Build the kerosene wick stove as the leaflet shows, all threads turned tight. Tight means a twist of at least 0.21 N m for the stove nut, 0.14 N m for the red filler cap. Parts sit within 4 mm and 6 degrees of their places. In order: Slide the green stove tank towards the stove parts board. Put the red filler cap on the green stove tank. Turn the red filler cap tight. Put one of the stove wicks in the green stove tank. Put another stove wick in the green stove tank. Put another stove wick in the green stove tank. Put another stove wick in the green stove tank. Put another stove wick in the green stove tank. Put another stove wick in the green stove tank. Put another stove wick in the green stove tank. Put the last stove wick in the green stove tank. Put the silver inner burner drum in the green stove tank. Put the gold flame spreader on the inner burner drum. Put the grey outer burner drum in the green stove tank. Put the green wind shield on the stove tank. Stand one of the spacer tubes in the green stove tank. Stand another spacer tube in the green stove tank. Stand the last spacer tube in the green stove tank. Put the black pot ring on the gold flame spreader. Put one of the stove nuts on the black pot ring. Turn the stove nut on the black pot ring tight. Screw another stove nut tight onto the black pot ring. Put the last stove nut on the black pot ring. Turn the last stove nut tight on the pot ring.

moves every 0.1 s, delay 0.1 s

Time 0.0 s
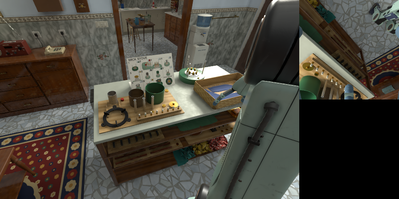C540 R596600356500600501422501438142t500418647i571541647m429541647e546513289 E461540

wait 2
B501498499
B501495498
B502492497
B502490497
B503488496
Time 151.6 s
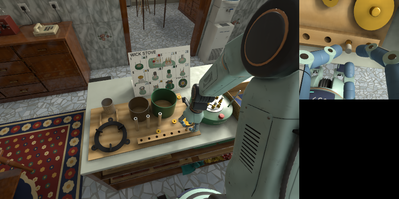C550 R554659338500600500599500486025t500479647i518510646m482511646e551521295 E488550

R500515500t500503499i497498499m503498499
R500510500t500504500i497498500m503498500
R500505500t500503499i497498499m503498499
Rt500501501i499500501m501499501
Rt500502499i497498499m503498499
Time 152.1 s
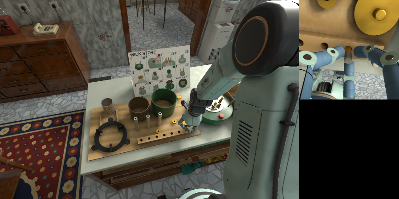C550 R554664338500600500599500486016t500484646i514508646m486508646e551524299 E488550

Rt500503501i498499501m503498501
Rt500505500i497498500m504498500
Ri497498501
Rt500505500i496498500m504497500
Rt500499500i496498500m500499500
Rt500502499i498499499m503498499
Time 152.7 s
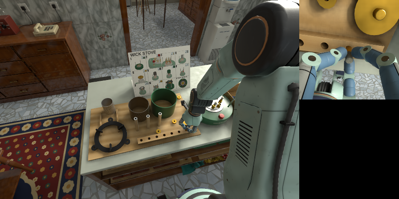C550 R554664338500600500599500486009t500488647i511506647m489507647e551524299 E488550

Rt500505497i494497497m507496496
Rt500509496i492495495m511494494
R500499500t500507497i493496496m508495495
R500491500
R500481501
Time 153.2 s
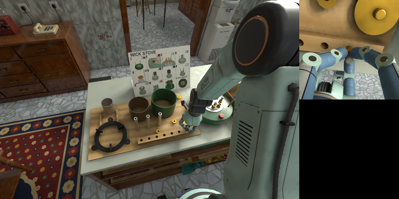C550 R554663338500600500599500486007t500489647i510506646m490506647e551524299 E488550

R502470506500501500500
R504461514500502500500
R508459524499504500500
R512459532499507500500t500507496i492495495m509495495
R516462537500509500500t500508496m510494494
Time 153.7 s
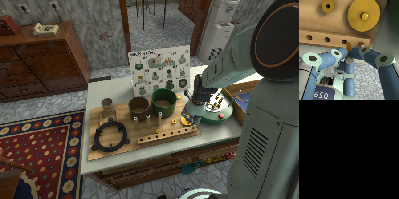C550 R556647344500600500599500483007t500488647i510506646m490506646e552517289 E488550

R518464538500509500500t500509496i490494494m511493494
R521465537500509500500
R522466536500509500500t500508496
R524467535500510500500
R526470533500510500500
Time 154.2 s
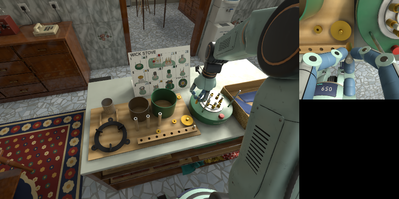C550 R566626364499600500594501467007t500489646i510505646m490506647e556519291 E488550

R528481531500509499500
R530494529501509499500
R535507530501510500500
R540515530500511500500
R541522527500511500500t500507496i491495495m509494494
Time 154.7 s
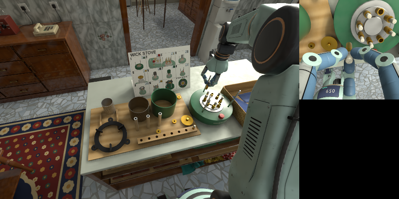C550 R582619381499600500587501450007t500489646i510505646m490506647e563527302 E488550

R537526522501509499500t500508496i490494494m511493494
R528532515501506499500
R519536509m510493494
R512531505t500507497i492496496m509494495
R506521502t500508496i491495495m510494494
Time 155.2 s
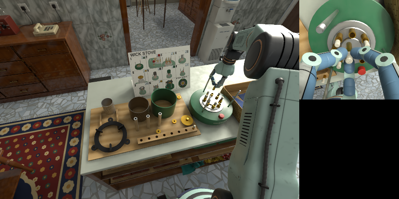C550 R600634391499600500579500438007t500489646i510505646m490506646e573542315 E488550

R501510500t500506498i494497497m507495496
Rt500506497
hold
hold
R500500501
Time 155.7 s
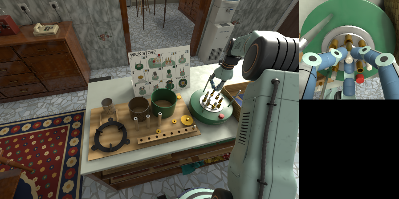C550 R601639392500600500579500438007t500488647i510506646m490506647e574544316 E488550

R500501501
R499502500
R499504500
R499505500
R500506500
